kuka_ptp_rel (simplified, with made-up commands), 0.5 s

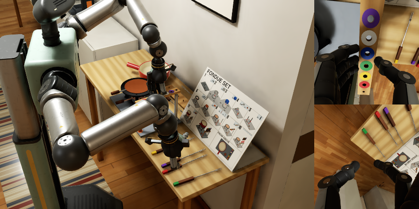R joints 132 83 -120 113 -79 13 52, 482 -425 204, 25 23 -94, 30 90 30, 26, tips 0 -23 145, 23 102 129, 0 21 147, -23 103 129. L joints 119 15 -111 106 -69 23 -69, 481 17 194, -1 0 -100, 35 -94 0, 28, tips 0 23 145, 23 -22 147, 0 -22 146, -23 -22 147. Torso joints 723. Base. Camera 265 -1345 1135, 12 80 -59, 99 -16 -1

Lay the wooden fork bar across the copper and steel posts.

R: PTP_REL {A1 -0.05, A2 0.00, A3 -0.04, A4 -0.02, A5 0.07, A6 -0.03, A7 -0.02}
R: GRIP(26.1)
L: PTP_REL {A1 -1.12, A2 -0.28, A3 -1.06, A4 0.04, A5 1.12, A6 -1.40, A7 0.20}
L: GRIP(13.0)
